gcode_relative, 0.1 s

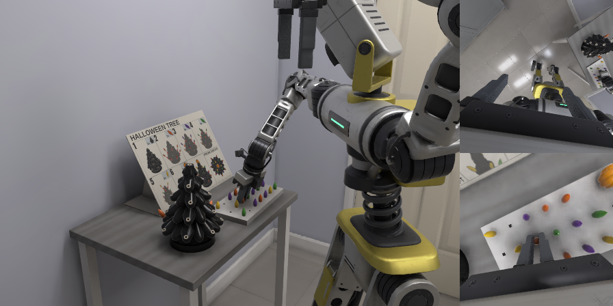R 257 -424 38, 22 -26 -94, -78 -63 -1, 12. L 280 195 591, 0 0 -100, 0 -100 0, 110. Base. Camera 480 864 669, -13 -93 -34, -99 14 0

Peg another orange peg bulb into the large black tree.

T1 G91 G1 X-0.3 Y0.2 Z5.7 A0.0 B0.0 C0.0 S0.1
